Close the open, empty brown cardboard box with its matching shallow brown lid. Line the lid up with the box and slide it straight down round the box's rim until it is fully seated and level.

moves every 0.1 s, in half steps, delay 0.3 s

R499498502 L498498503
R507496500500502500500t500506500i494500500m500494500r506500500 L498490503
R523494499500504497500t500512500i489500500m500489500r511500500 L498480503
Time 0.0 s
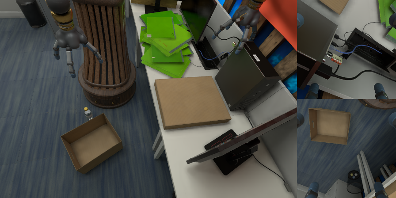C557 R427649403500600500600500497195t500390679i609500679m500609679r391500679e374591492 L637630444500600500400500503196t500610679i610500679m500390679r390500679e533566451

R544492498501506496500t500511500i489500500m500489500r511500500 L496468502
R562488496502510494500t500508500i489500500m500489500r511500500 L493460500
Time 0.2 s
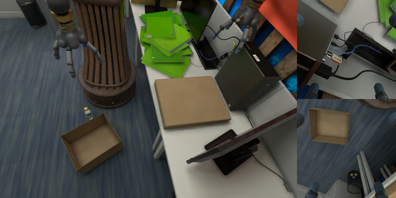C557 R427649403500600500600500497195t500391679i609500679m500609679r391500679e374591492 L637630444500600500400500503196t500610679i610500679m500390679r390500679e533566451

R578484496502512491500t500505500i489500500m500489500r511500500 L489456494
R588484495502514491500t500505500i489500500m500489500r511500500 L486456489500502500500
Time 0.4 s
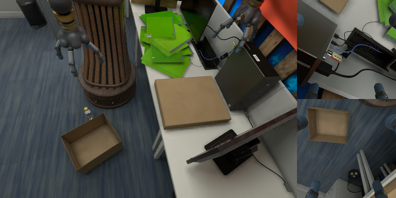C557 R431648402501600500600499495181t500400679i601500679m500600679r399500679e375591491 L637628445500600500400500503196t500610679i610500679m500390679r390500679e533566451

R592482496502514491500t500506500i489500500m500489500r511500500 L480460483499506502500
R591482495502514491500t500507500i491500500m500491500r509500500 L477468478499510504500
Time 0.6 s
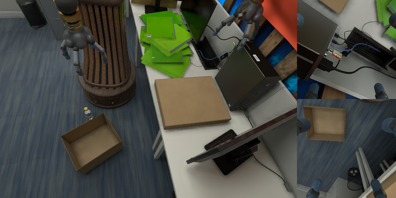C557 R439647402503600501600497491170t500404679i594500679m500594679r406500679e377590487 L637623444500600500400500503196t500610679i610500679m500390679r390500679e533566450

R592482493501514488500t500508500i496500500m500496500r504500500 L475474474499514504500
R592482493501514488500t500508500i497500500m500497500r503500500 L474480468498516503500
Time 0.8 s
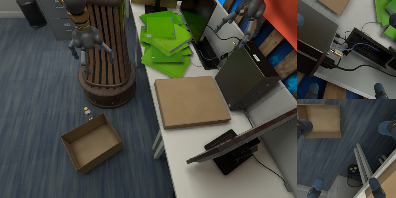C557 R450645401506600501599494485160t500408679i587500679m500587679r413500679e380589483 L635619442500600500400500504196t500610679i610500679m500390679r390500679e532565449

R591482495501514488500t500499500i495500500m500495500r505500500 L471486461496520505500
R592482496500514490500t500507500i481500499m500481499r519500499 L471494459498524506500
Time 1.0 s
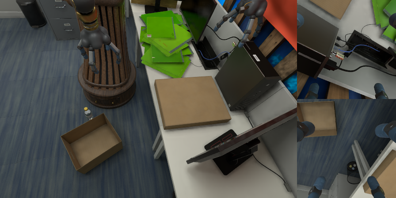C557 R460644400509600502597491479149t500412679i582500679m500582679r418500679e385587479 L633615439499600500400499509196t500610679i610500679m500390679r390500679e531565448

R594482495502516491500t500503500i500500499m500500499r500500499 L472500457498526506500
R592480493503516490500t500508500i497500500m500497500r503500500 L475506454496526505500
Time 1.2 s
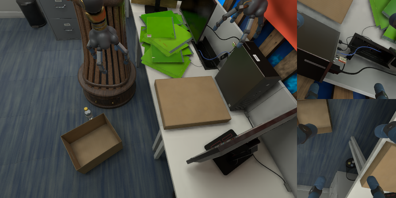C557 R471642399513599502596488474144t500417679i581500679m500581679r419500679e389585475 L630614435498600499401498515196t500610679i610500679m500390679r390500679e530565447

R592480493501514488500t500500499i510500500m500510500r490500500 L475512449495526506500
R591482495501514488500i506500500m500506500r494500500 L475516449497526508500
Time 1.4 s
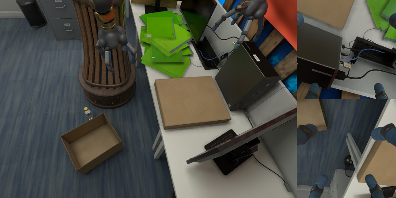C557 R482640399516599501594485468132t500419679i571500679m500570679r429500679e394582471 L627614430495600499403496525196t500610679i610500679m500390679r390500679e529565446

R591482495501514488500 L480522450498524506500
R591482495500514490500t500499500 L484528451496522505500
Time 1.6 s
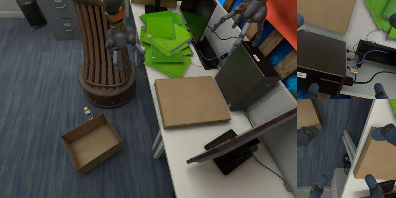C557 R492638398519598502591483462132t500422679i574500679m500574679r426500679e400579467 L624615424493600498406494535196t500610679i610500679m500390679r390500679e528565445

R591480495500514490500 L489532452495520504500
R592480493500514490500 L493536452498516503500
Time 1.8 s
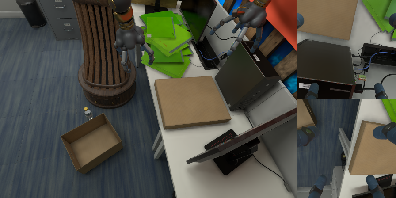C557 R503637397523597501588480457138t500421678i579500679m500578679r421500679e405575464 L622617418490599498411492544196t500610679i610500679m500390679r390500679e528564444

R584482495500514490500 L498538459499512502500
R570484497502512491500 L501534468497508500500
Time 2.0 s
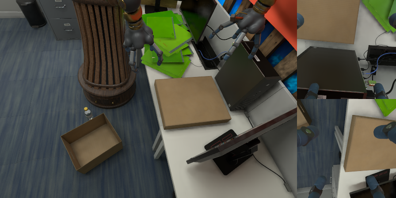C557 R514635396526597500585477453139t500420678i579500679m500579679r421500679e411571462 L620621413488599498415491552196t500610679i610500679m500390679r390500679e529563443

R551488498500508493500 L502528477497504500500
R536490499499506494500 L502518484
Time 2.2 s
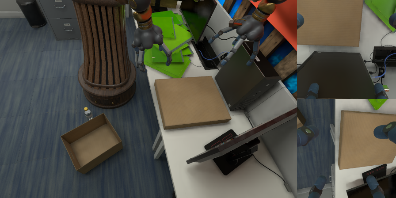C557 R524633395529596499582475448140t500420679i579500679m500579679r421500679e418566459 L620626407486599499418490557196t500610679i610500679m500390679r390500679e530562442

R519494501 L500510493
R504496501500502497500
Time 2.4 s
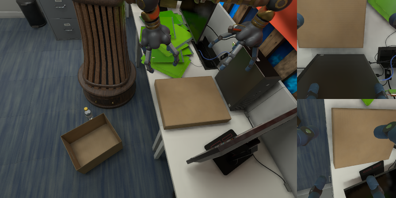C557 R532632395531595499579474444140t500420679i579500679m500579679r421500679e424562458 L621630404486599498420490559196t500610679i610500679m500390679r390500679e531561442

hold
R496498502
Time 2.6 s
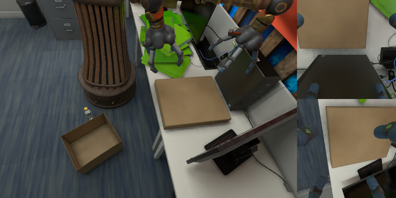C557 R536631394532595499577473443140t500420679i579500679m500579679r421500679e427559457 L621632402486599498420489559196t500610679i610500679m500390679r390500679e533559441

hold
hold
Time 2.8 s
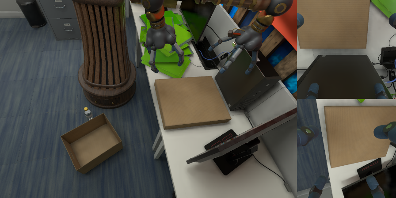C557 R536631394533594498577472442140t500420679i579500679m500579679r421500679e427558457 L621632402486599498420490559196t500610679i610500679m500390679r390500679e533559441

hold
R496494505 L498494503
hold
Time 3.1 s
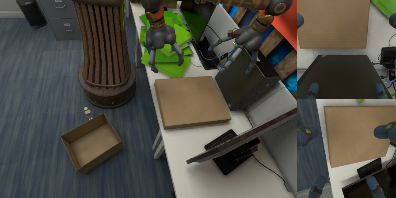C557 R536631394533594498577472442140t500420679i579500679m500579679r421500679e427558457 L621632402486599498420490559196t500610679i610500679m500390679r390500679e533559441

L495496504
R496498502
hold
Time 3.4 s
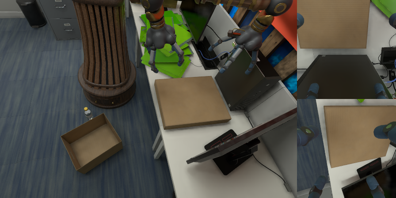C557 R536631394533594498577472442140t500420679i579500679m500579679r421500679e427559457 L621632402486599498420490559196t500610679i610500679m500390679r390500679e533560441

L499498502
R498504503e512496501 L499504502e506496492
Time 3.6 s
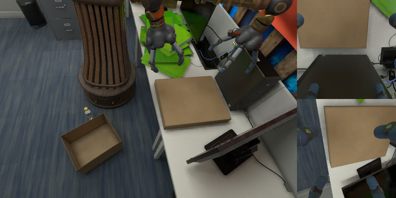C557 R536630395533594498577472442140t500420679i579500679m500579679r421500679e427559457 L621632402486599498420490559196t500610679i610500679m500390679r390500679e533560441

R498514503e512506501 L498512503e506506492
R498524503e508518496 L498522503e507520498
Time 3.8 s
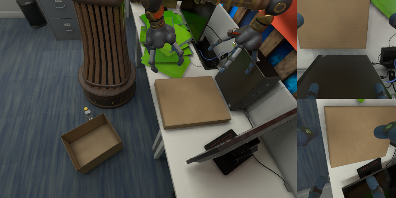C557 R536631394533594498577472442140t500420679i579500679m500579679r421500679e427559457 L621632402486599498420490559196t500610679i610500679m500390679r390500679e533560441

R499530502e506526495 L498530503e508530499
R498540503e506532495 L498540503e508534499
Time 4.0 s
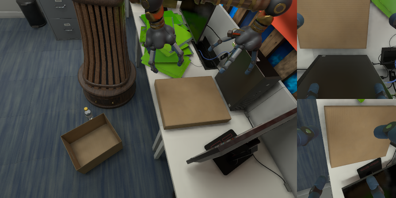C557 R536632394533594498577472442140t500420679i579500679m500579679r421500679e427559458 L621633402486599498420490559196t500610679i610500679m500390679r390500679e533560441

R498548503e506532495 L498548503e508536499
R498548503e508532496 L498548503e509536502
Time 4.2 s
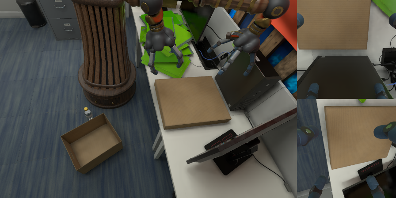C557 R536635394533594498577472442140t500420679i579500679m500579679r421500679e427562458 L621636402486599498420490559196t500610679i610500679m500390679r390500679e532562441

R498540503e508532496 L498542503e507536500
R498538503e506532495 L498536503e508534499
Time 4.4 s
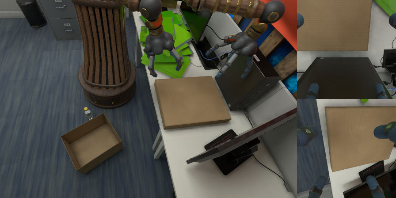C557 R536640395533594498577472442140t500420679i579500679m500579679r421500679e427566458 L621642402486599498420490559196t500610679i610500679m500390679r390500679e532567441

R496538502e506532495 L496536502e508534499
R496538502e506530495 L497538500e508534499
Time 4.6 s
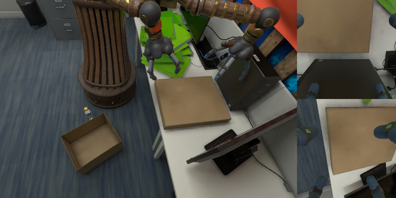C557 R536646394533594498577472442140t500420679i579500679m500579679r421500679e427571458 L621647402486599498420490559196t500610679i610500679m500390679r390500679e533572441

R498536503e506530495 L499536502e508534499
R499538502e506530495 L498536503e507534498
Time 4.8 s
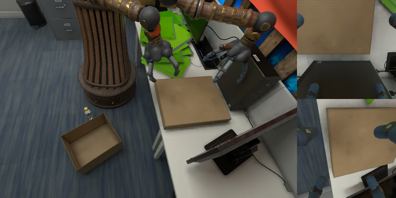C557 R536651395533594498577472442140t500420679i579500679m500579679r421500679e427576458 L621652402486599498420490559196t500610679i610500679m500390679r390500679e533576441

R499536502e506532495 L498536503e507534498
R498536503e506532495 L496536502e507536498
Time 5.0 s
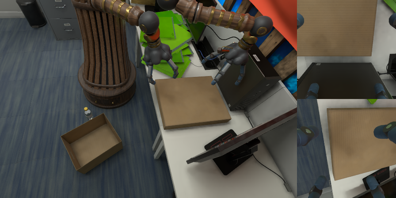C557 R536655395533594498577472442140t500420679i579500679m500579679r421500679e427580458 L621656402486599498420490559196t500610679i610500679m500390679r390500679e533581441

R498538503e506532495 L498538503e507536500
R496540502e506532495 L498538503e508536499
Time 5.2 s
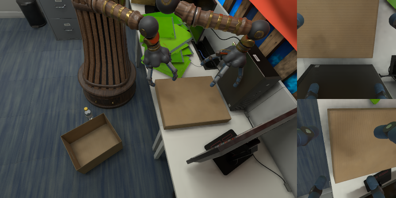C557 R536660394533594498577472442140t500420679i579500679m500579679r421500679e427585458 L621661402486599498420490559196t500610679i610500679m500390679r390500679e533585441

R496538502e508532496 L499538502e508534499
R498536503e508532496 L497536500e507534498
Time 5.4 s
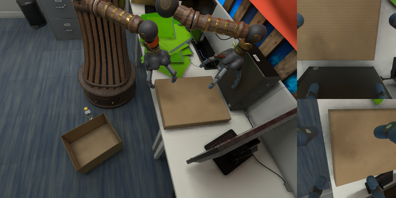C557 R536664395533594498577472442140t500420679i579500679m500579679r421500679e427589458 L621665402486599498420490559196t500610679i610500679m500390679r390500679e533590441

R499536502e506532495 L498536503e507536498
R499538502e506534495 L498538503e507538500
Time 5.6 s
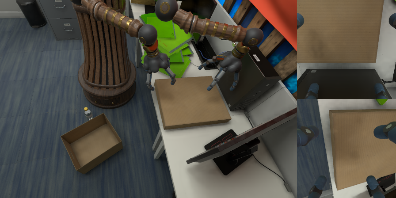C557 R536669394533594498577472442140t500420679i579500679m500579679r421500679e427594458 L621670402486599498420490559196t500610679i610500679m500390679r390500679e533595441

R498540503e506534495 L499540502e507538500
R498540503e506534495 L499540502e508536499
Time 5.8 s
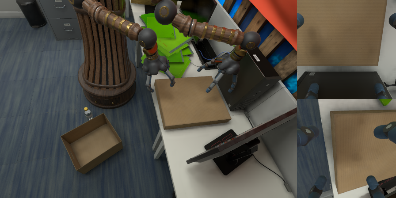C557 R536673395533594498577472442140t500420679i579500679m500579679r421500679e427598458 L621674402486599498420490559196t500610679i610500679m500390679r390500679e533599441

R499536502e505534496 L496534502e507536498
R499526502e505534496 L496524502e505534496
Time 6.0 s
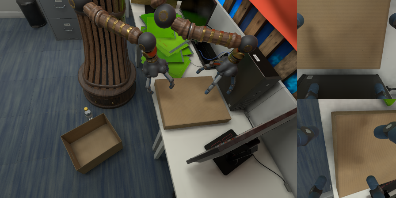C557 R536678394533594498577472442140t500420679i579500679m500579679r421500679e427603458 L621679402486599498420490559196t500610679i610500679m500390679r390500679e533604441

R498514503e505520496 L499514502e505520496
R496504502 L499504502
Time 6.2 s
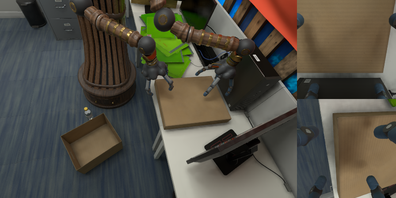C557 R536682395533594498577472442140t500420679i579500679m500579679r421500679e427608458 L621684402486599498420490559196t500610679i610500679m500390679r390500679e533608441

hold
hold
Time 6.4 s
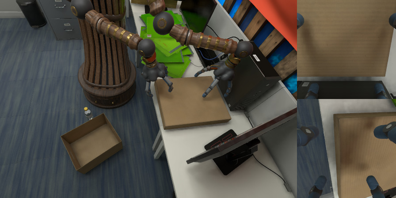C557 R536685395533594498577472442140t500420679i579500679m500579679r421500679e427613458 L621687402486599498420490559196t500610679i610500679m500390679r390500679e532613440

hold
hold
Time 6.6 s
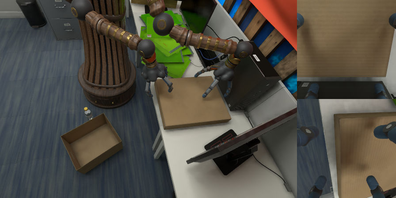C557 R536685394533594498577472442140t500420679i579500679m500579679r421500679e427614458 L621687402486599498420490559196t500610679i610500679m500390679r390500679e532614440

R500502497 L498506499
R501504496 L498514496
R500510497 L495520496
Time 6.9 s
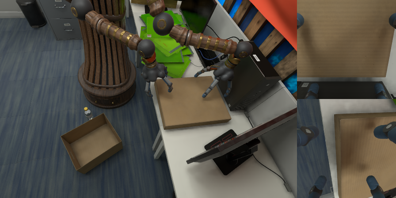C557 R536686395533594498577472442140t500420679i579500679m500579679r421500679e427614458 L621687402486599498420490559196t500610679i610500679m500390679r390500679e532614440

R497516500 L491520498
R498518503 L487512500
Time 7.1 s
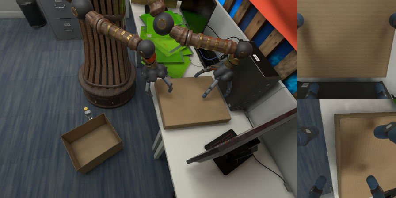C557 R536686394533594498577472442140t500420679i579500679m500579679r421500679e428613457 L621688402486599498420490559196t500610679i610500679m500390679r390500679e533614440

R498518503 L480504500499500502500
R500514503 L477502501496500505500
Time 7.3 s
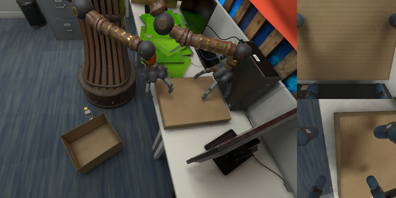C557 R536687393533594498577472442140t500420679i579500679m500579679r421500679e428612457 L621690401486599498420490559196t500610679i610500679m500390679r390500679e533614440

R502512504 L477500501494500508500
R505508504 L474502498493500510500
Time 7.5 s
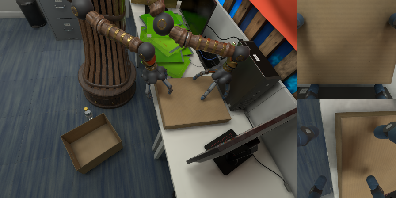C557 R536689393533594498577472442140t500420679i579500679m500579679r421500679e428612457 L620692401486599498420490559196t500610679i610500679m500390679r390500679e532615441

R508502503 L473502500496502509500
R509498504 L476502499497502508500m501502501
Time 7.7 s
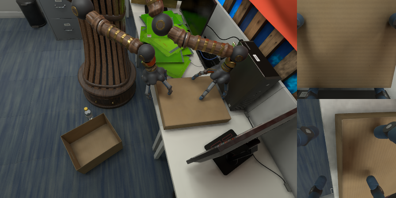C557 R536691394533594498577472442140t500420679i579500679m500579679r421500679e429612457 L617692401485599497420489559196t500610679i610500679m500390679r390500679e531616441

R511498506 L480502500498500506500m502503501r502501501
R509498504 L483500500m502504502
